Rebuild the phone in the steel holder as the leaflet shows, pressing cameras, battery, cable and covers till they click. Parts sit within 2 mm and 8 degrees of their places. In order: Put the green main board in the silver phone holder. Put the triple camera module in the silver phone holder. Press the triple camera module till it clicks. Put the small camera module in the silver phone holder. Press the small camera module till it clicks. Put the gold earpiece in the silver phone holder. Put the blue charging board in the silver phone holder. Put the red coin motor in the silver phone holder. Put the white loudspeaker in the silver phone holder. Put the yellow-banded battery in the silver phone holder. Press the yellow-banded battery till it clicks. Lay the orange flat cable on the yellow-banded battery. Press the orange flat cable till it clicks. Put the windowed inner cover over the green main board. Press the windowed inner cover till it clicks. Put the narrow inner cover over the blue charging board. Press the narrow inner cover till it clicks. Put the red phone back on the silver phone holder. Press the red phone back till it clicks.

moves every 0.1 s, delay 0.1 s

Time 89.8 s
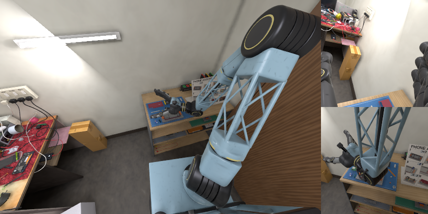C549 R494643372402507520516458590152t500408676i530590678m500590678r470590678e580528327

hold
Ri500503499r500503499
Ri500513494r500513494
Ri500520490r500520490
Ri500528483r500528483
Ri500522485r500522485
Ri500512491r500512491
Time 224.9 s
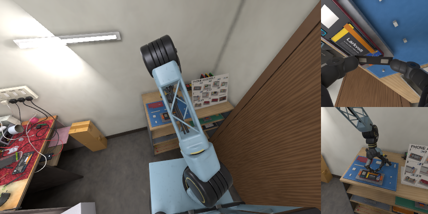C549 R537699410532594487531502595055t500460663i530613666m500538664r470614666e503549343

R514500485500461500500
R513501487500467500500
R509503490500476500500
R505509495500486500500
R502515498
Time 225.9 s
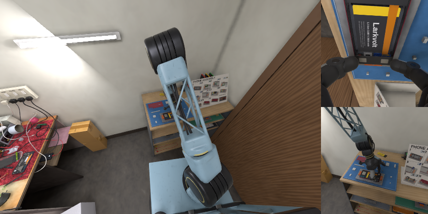C549 R543706404533594508471502596055t500460663i530612666m500538664r470614666e507542339

R500500500
hold
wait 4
R501502500499501502500
R502504501498501504500
R503503501498501503500
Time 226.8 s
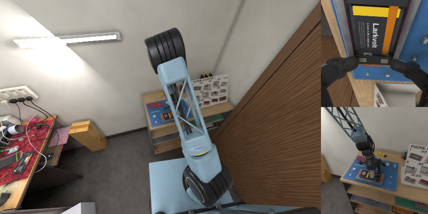C549 R543707404532594507472502596055t500460663i530612666m500538664r470614666e508542340

hold
hold
hold
Rm500497499
Rt500501500m500499500
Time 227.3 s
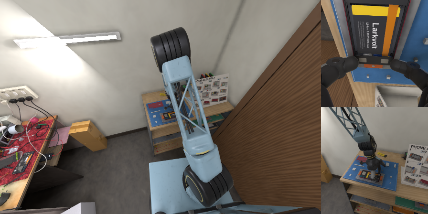C549 R544707404530595505472503596055t500460663i530613666m500538664r470614666e511542341

Rt500500501m500500501
Rt500499501m500501501
Rm500502502
Rt500498503m500502503
R501499500
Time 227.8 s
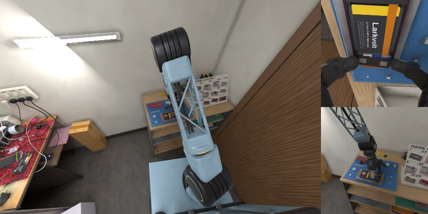C549 R544707404530595505473503596055t500460664i530612666m500538665r470614666e512542341

R501496500
R501493500t500497502m500503502
R500494500t500498501i500501499m500501501r500501499
Rt500500499i500506496r500506496
R500500500i500509493r500508494
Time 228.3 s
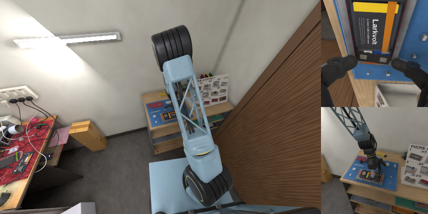C549 R544705404530595505472503596060t500457667i530613666m500541668r470614666e512541340

Ri500509493m500499499r500508493
R500499499i500506495r500505495
R500497500i500504497m500499500
R500494500500501501500t500501498i500503498m500498498r500503498
R501495500500507503500t500504493m500495493
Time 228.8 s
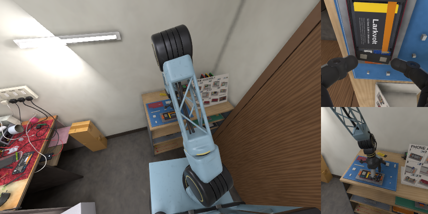C549 R544704404530595505473503596058t500458666i530624657m500540667r470623658e512540339

R502498500501515505500t500508493m500491493
R503500501502526507500t500510494m500490495
R503500501503534509500t500508497m500489498
R503499501505538511500t500506499m500494499
R504499500506538511500t500504501m500495500
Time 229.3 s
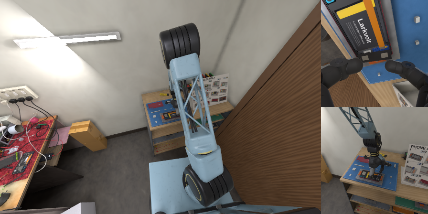C549 R545703404517598498522498598033t500470657i530623658m500526660r470625657e521539341

R504499500507538509500t500504501m500496500
R503500499508538508500t500502501m500500501
R502500499509538507500t500505498i500500499m500493497r500498501
R503500499510538505500t500500499i500502498m500499500r500500499
R502500499511537503500t500503500i500502498m500499500r500501499
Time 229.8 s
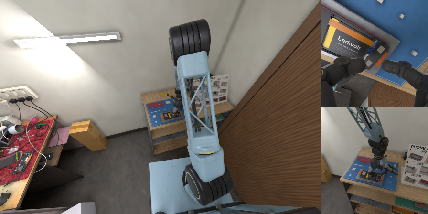C549 R546703404505600505576493565024t500474657i530621660m500521659r470623658e525537340

R500500499511536502500t500504499i500502498m500493498r500499501
R501499499509528501500t500500501i500503497m500501501r500501500
R501500499506518500500t500501501i500505496
R500504500503509500500t500500501i500505496
R500507499i500504496
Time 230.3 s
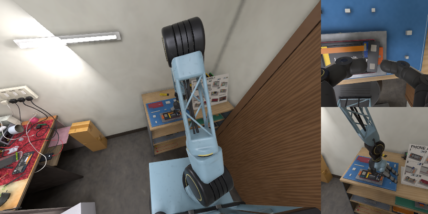C549 R546703404508598517598489518022t500476658i530623659m500521660r470625657e520535337

R500508500i500501499
R500507500i500501499
R500505500i500503497
hold
hold
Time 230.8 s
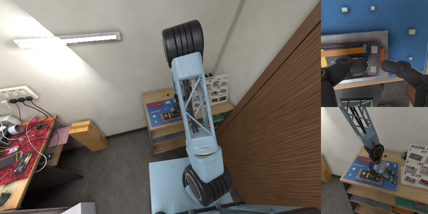C549 R546707404508598517598489517023t500476658i530623659m500522660r470625657e521537339

hold
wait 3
R500504500
R500508501
R500507501
R500504500
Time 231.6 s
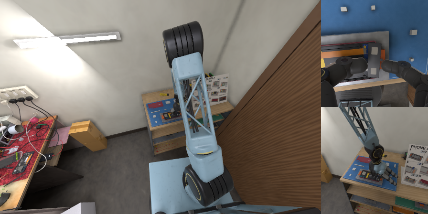C549 R546709404509598517598489517023t500476658i530622659m500522660r470625657e521539341

hold
hold
Rt500502500i500503498m500498500
Rt500505500m500495500
Rm500495500
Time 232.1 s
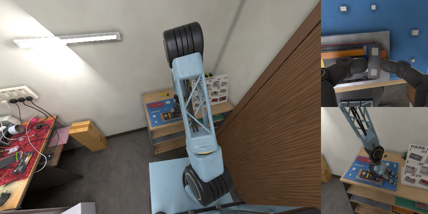C549 R546709404508598517598489517019t500478658i530623658m500520660r470625657e521539341

Rt500504500m500495500
Rt500499500m500498500
Rt500500499i500498502m500496498r500499501
R500501500i500494505r500496504
Rt500502499i500493506m500496498r500494505
Ri500492506r500494505
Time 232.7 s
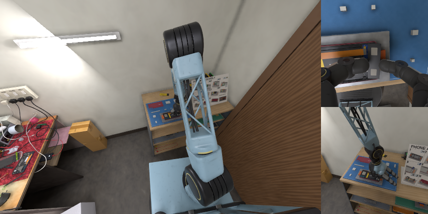C549 R546709404508598517598489517015t500479658i530623659m500517660r470624658e521539341

Ri500492506r500495504
Rr500495504
R500500500i500496503
R500499500
R500498500
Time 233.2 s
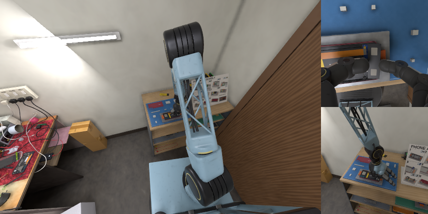C549 R546709404508598517598489517015t500479658i530612666m500517660r470615665e521539341

R500497500500499501500
R500496500499497502500
R499497500498495505500
R498499500497494508500i500501499
R499500500497494509500
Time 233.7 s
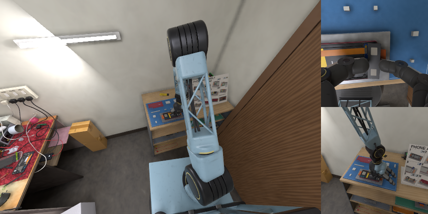C549 R546708404504599516597492521015t500479658i530612667m500517660r470614666e526537341

R499499500497494508500
R498499500498496505500
hold
hold
hold
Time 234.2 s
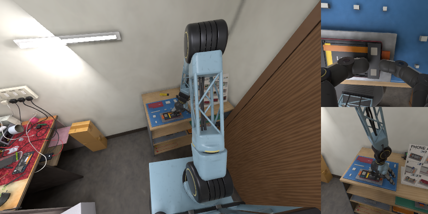C549 R545708404493599511596503529015t500479658i530612666m500517660r470614666e538537343

hold
hold
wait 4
R500501500501501502500
R500503500502502503500
R501502499501502503500
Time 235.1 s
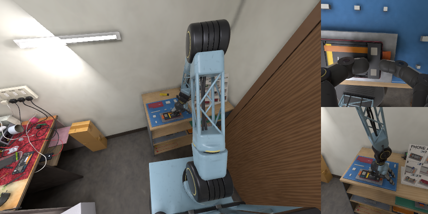C549 R545708404491599512596505528015t500479658i530612666m500517660r470614666e540537343

hold
hold
hold
R501500501
hold
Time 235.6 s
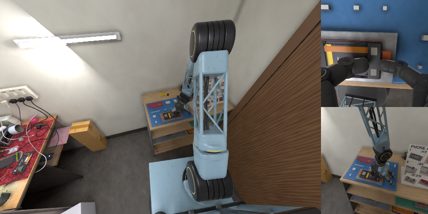C549 R545709404490599513596507527015t500479658i530612666m500517660r470614666e544536344

R501500500
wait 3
Rt500501499m500499499
Rt500501500m500499500
Rt500499500m500501500
hold
Rt500498500m500502500
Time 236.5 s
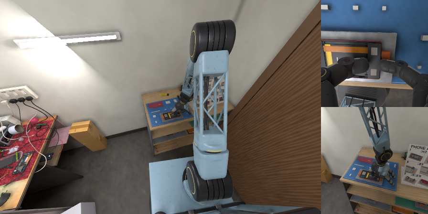C549 R545709404490599513596507527016t500479658i530612666m500518661r470614666e544537344

Rt500498500i500504497m500503500r500504497
Rt500499500i500508494r500507494
Ri500509493r500508493
R500499500i500508494r500506495
R500495500i500505496r500504496
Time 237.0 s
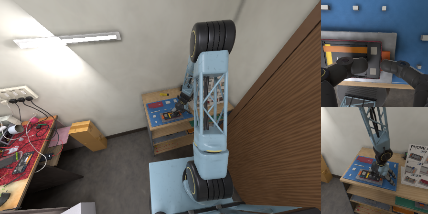C549 R545709404490599513596507527020t500477658i530619661m500520661r470620661e544537344

R500494500r500502498
Ri500501499
Ri500501499r500505496
Rr500505496
hold
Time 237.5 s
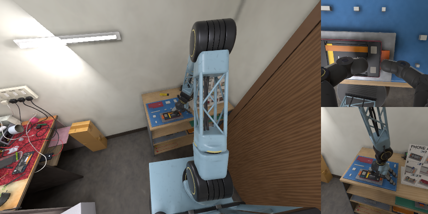C549 R545707404490599513596507527020t500477658i530624657m500521661r470620661e543536342

R497500499498500499500r500502498
R492499499494499498500
R488500498491498497500e460509504
R487501498489498497500e460512505
R490503499491498498500
